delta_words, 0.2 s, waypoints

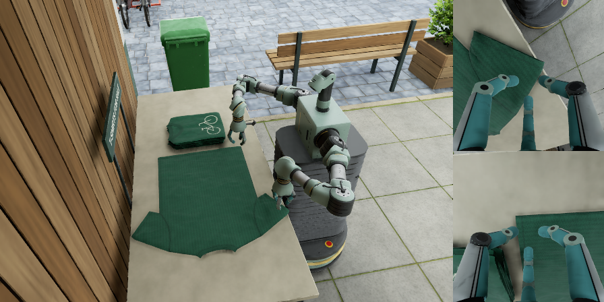R 24 1241 1525, 0 100 0, -40 0 -92, 40, tips 0 -28 147, 24 14 147, -24 14 147. L 214 1240 1050, 0 100 0, 99 0 12, 39, tips 0 28 147, 24 -14 146, -24 -14 146. Base. Camera 2117, -2 65 76, 100 4 0

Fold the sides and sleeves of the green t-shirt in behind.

R right 2 down 29 away 1 tipaway 0 open 1t500500500i500500500m500500500 L down 28 near 2 cw 1 open 1t500500500i500500500m500500500 B500500500
